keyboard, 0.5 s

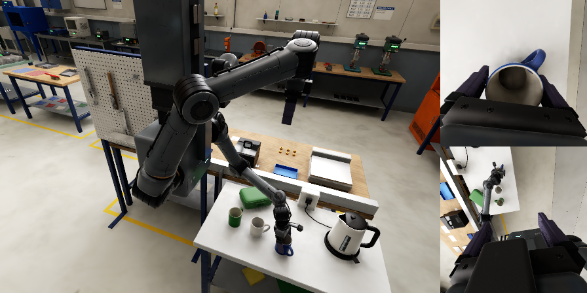R 236 312 680, 0 100 0, -36 0 -93, 94. L 392 1102 742, 24 96 -16, -59 1 -81, 94. Base. Camera 1158, 2 55 84, 100 -4 0

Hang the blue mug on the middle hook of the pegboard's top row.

L> d3 f14 s2
